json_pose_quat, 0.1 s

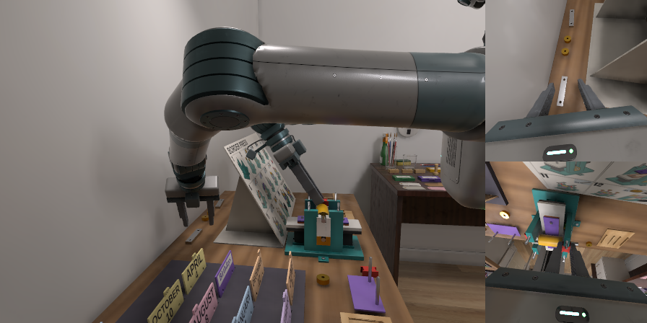R 414 -6 118, -54 -8 -84, 16 -99 -1, 20. L 730 85 52, 26 -53 -81, -90 -45 0, 60. Camera 281 793 363, 39 -90 -17, -92 -39 -3
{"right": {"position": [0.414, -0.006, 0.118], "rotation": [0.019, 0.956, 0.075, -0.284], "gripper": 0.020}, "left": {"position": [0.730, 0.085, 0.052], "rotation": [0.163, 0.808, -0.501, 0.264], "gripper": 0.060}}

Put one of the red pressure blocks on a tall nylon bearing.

{"right": {"position": [0.415, -0.007, 0.117], "rotation": [0.020, 0.956, 0.075, -0.284], "gripper": 0.035}, "left": {"rotation": [0.162, 0.808, -0.501, 0.264]}}
